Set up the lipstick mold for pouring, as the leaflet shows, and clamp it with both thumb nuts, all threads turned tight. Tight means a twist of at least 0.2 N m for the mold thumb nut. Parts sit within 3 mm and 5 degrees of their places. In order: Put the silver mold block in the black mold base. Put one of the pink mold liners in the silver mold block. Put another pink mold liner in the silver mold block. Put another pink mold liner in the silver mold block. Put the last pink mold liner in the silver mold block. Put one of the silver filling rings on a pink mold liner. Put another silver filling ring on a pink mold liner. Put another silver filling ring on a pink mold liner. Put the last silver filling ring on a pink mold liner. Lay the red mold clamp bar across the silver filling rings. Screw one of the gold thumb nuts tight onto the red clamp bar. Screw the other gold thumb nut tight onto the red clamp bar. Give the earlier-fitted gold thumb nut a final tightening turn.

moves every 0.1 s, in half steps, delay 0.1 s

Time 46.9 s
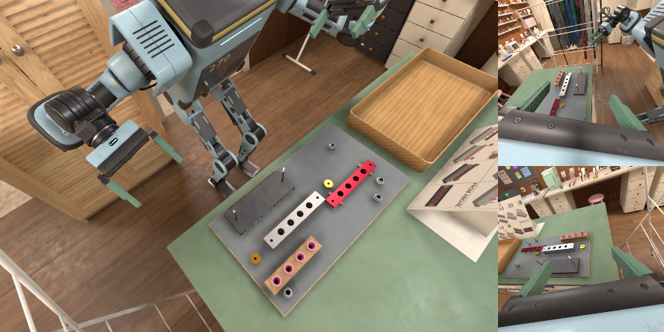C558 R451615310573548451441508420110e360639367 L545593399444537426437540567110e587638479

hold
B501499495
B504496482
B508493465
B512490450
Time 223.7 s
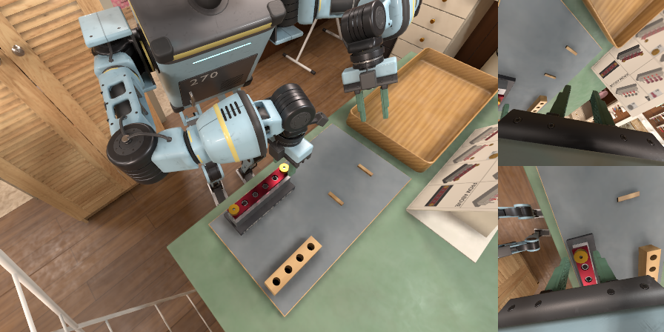C558 R517648339500600500564500424044e443603320 L572624359528581449587456478038e604597446

R500516500
R500508500
hold
hold
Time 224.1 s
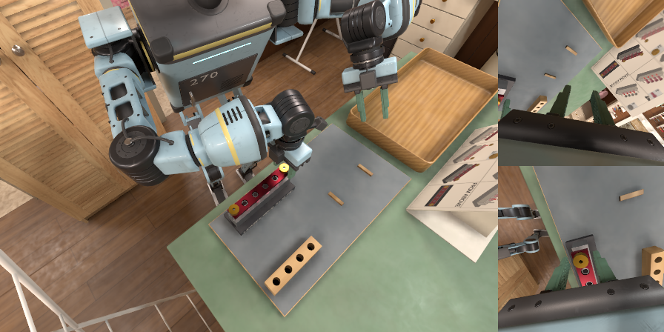C558 R518651339500600500564500423044e443605320 L572624359528581449587456478038e604597446

R500500500502500501460
R500500500502500501460
R500500500500500500460
R500500500498500499473
hold
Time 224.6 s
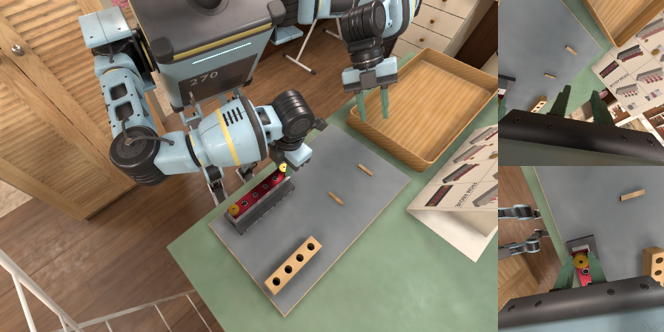C558 R517651339500600501564501423025e443605320 L572624359528581449587456478038e604597446

hold
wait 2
R500500500500476500510
R500500500500448500509
R500500500501420498500
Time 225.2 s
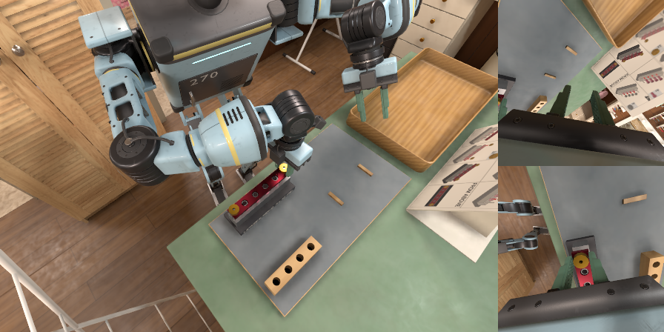C558 R517651339500600501573500431035e443605320 L572624359528581449587456478038e604597446

R500500500501400498500
R500500500500392500500
R500500500500388500500
R500500500500388500500
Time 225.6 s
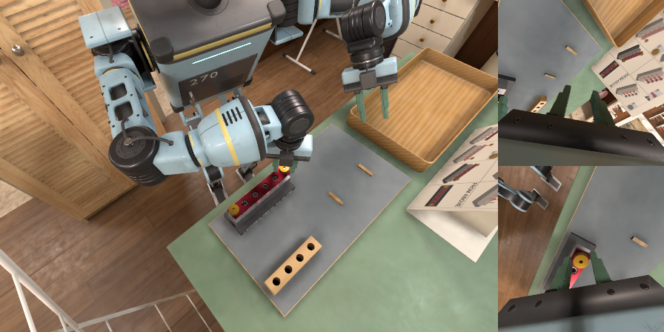C558 R517651339501600501600499509034e443605320 L572624359528581449587456478038e604597446

R500500500500388500500
R500500500500390500500
R500500500500394500500
R500500500500412500500
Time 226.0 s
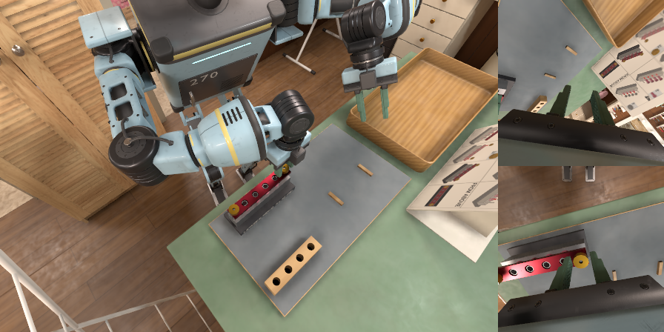C558 R517651339501600501569499573034e443605320 L572624359528581449587456478038e604597446

R500500500500434500500
R500500500500464500500
hold
hold
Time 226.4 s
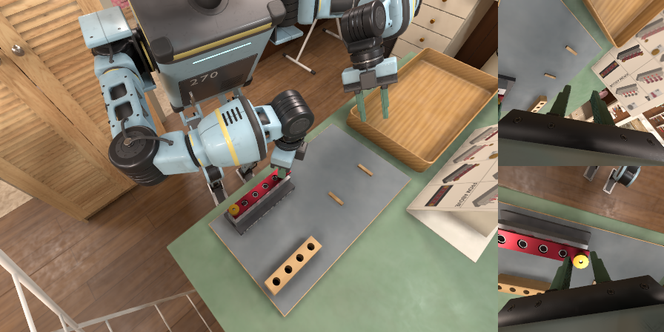C558 R517651339501600501534499594034e443605320 L572624359528581449587456478038e604597446

R500500500500502500466
hold
hold
hold
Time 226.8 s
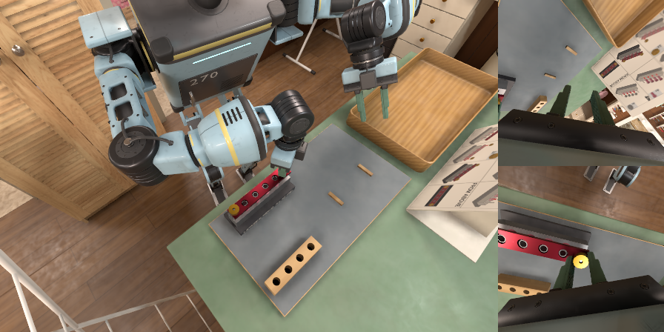C558 R517651339501600501535499594025e443605320 L572624359528581449587456478038e604597446

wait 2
R500500500500524500500
R500500500500554500500
R500500500500582500500
R500500500500480500500
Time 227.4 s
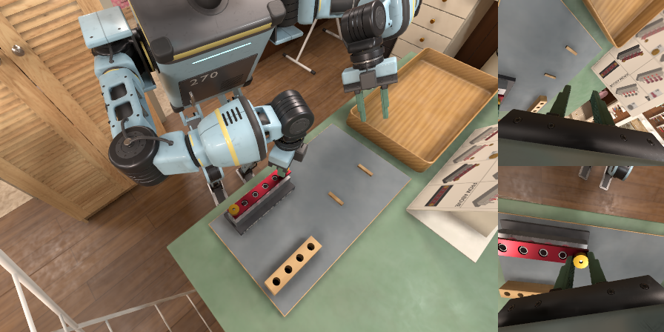C558 R517651339501600501557499582025e443605320 L572624359528581449587456478038e604597446

hold
hold
hold
hold
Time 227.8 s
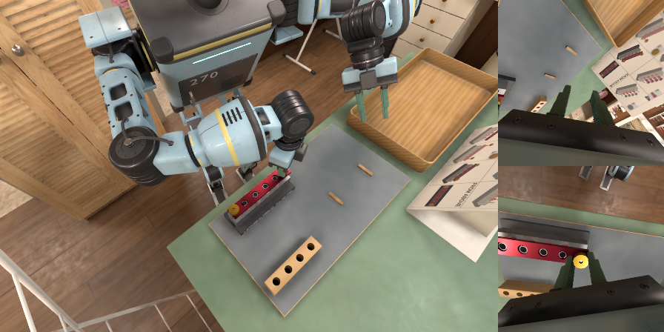C558 R517651339501600501544499590025e443605320 L572624359528581449587456478038e604597446

R500500500500512500500
R500498500500532500500
R500498500500556500500
R500498500500576500500
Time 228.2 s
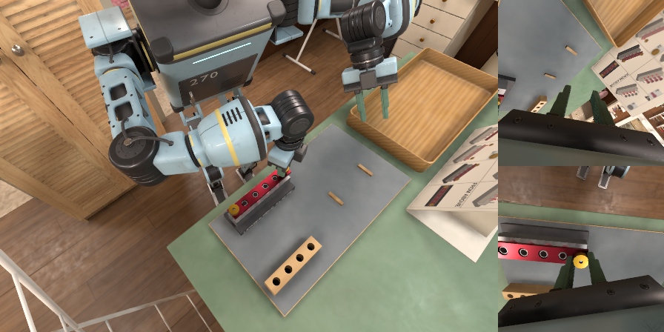C558 R517651339501600501553499585025e443605320 L572624359528581449587456478038e604597446

R500498500500586500500
R500498500500582500500
R500498500500554500500
hold
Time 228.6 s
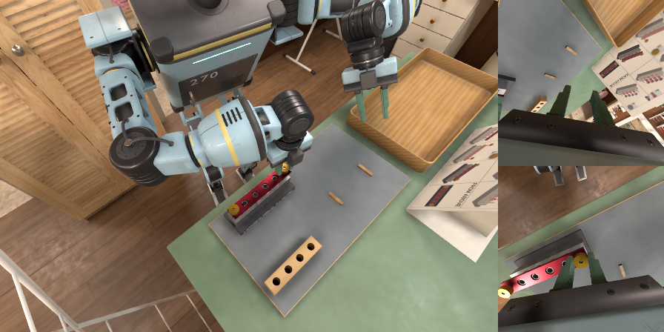C558 R517651339501600501590499543026e443605320 L572624359528581449587456478038e604597446

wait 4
R500498500
hold
hold
R500498500500516500500
R500498500500532500500
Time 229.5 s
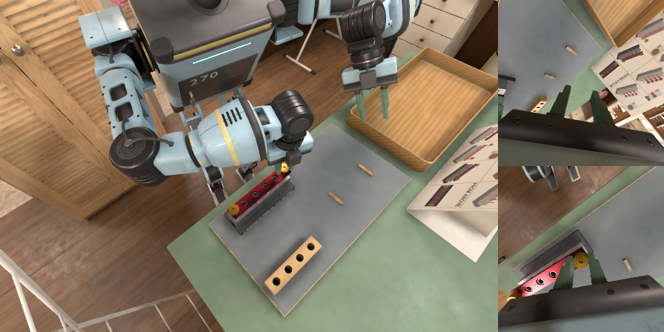C558 R517651339501600501593499536026e443605320 L572624359528581449587456478038e604597446

R500498500500544500500
R500498500500550500500
R500498500500554500500
R500498500500550500500
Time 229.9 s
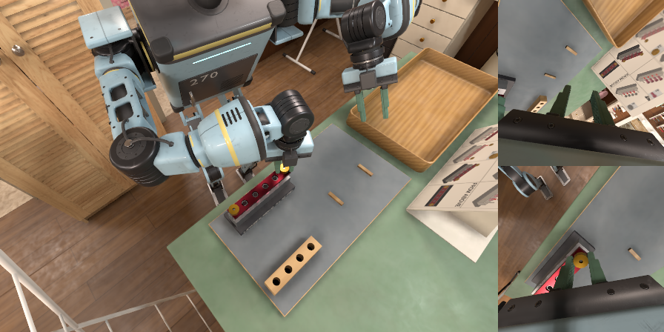C558 R517651339501600501600499503026e443606320 L572624359528581449587456478038e604597446

R500498500500534500500
hold
hold
R500500500500502500512
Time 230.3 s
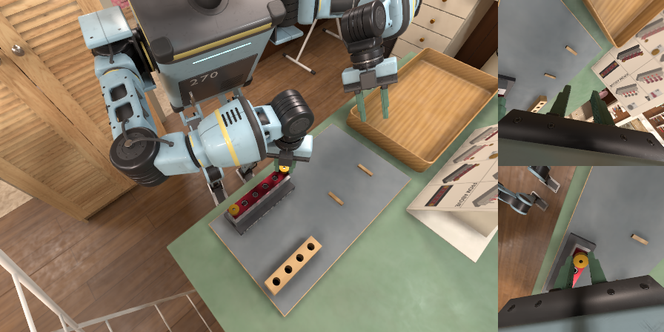C558 R517651339501600501599499484026e443606320 L572624359528581449587456478038e604597446

hold
hold
hold
R500496500
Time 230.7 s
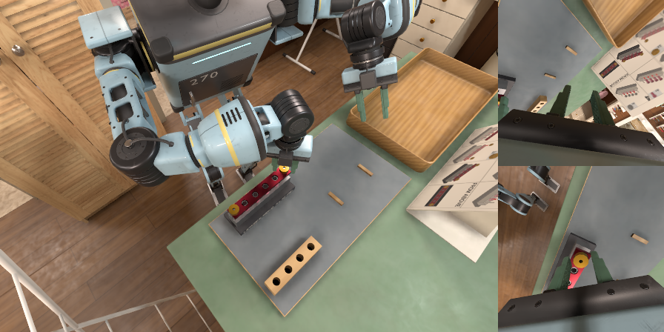C558 R517651339501600501599499483038e443606320 L572624359528581449587456478038e604597446

R500480500
R499462502498500499532
R492444505493500489500
R485434507489500479500
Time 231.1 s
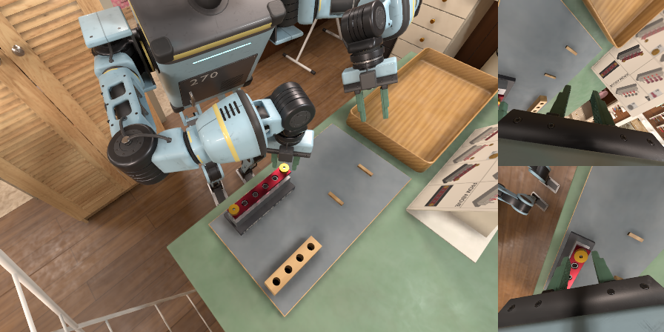C558 R517645339502600500599498483048e443603320 L572624359528581449587456478038e604597446

R480434508486500474500
R479444511485500471500
R479446511484500468500
R478444513484500468500e447476487
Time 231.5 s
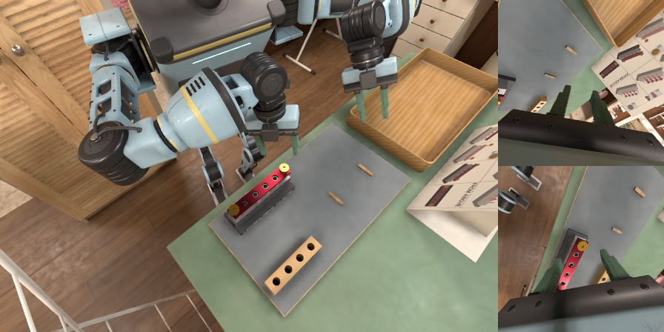C558 R513632341522597489596476484070e434597317 L572624359528581449587456478038e604597446

R476444513483500470500e454474492
R479446511483500470500e456480492
R481452510486500474500e463480495
R484460509489500479500e470484495
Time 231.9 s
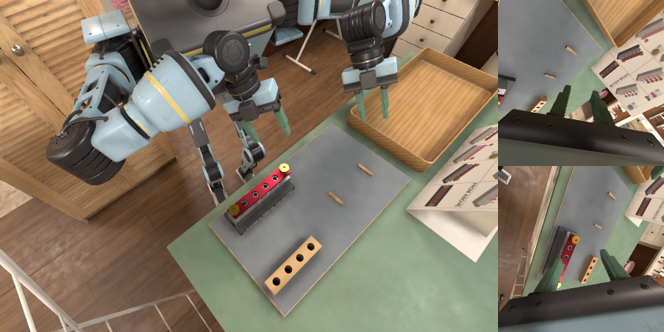C558 R508620344543587477588453489070e424593315 L572624359528581449587456478038e604597446

R489472507492500486500
R493486502496500492500
R498494499
hold
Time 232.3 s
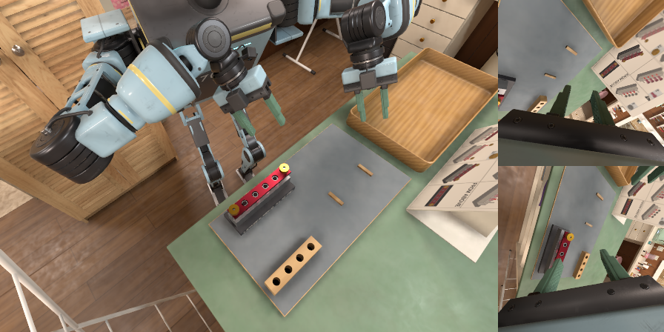C558 R506614345551581472583445491070e419590314 L572624359528581449587456478038e604597446

R500500500500500500500
hold
R500500500
hold
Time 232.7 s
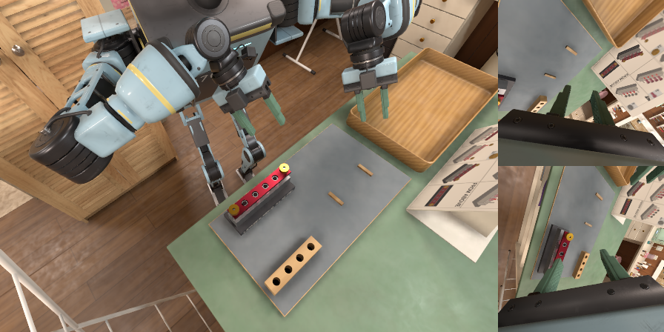C558 R506614345552581472583444491070e419590314 L572624359528581449587456478038e604597446

hold
hold
hold
hold
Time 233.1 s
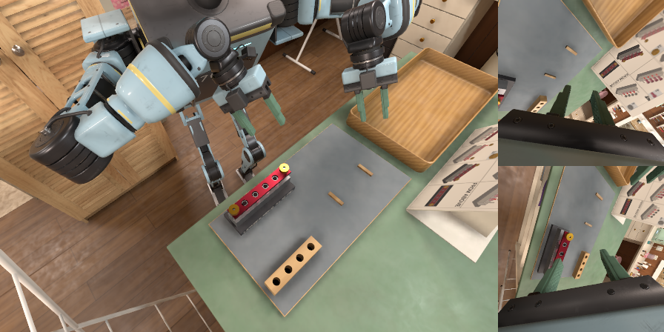C558 R506614345551581472583445491070e419590314 L572624359528581449587456478038e604597446

done
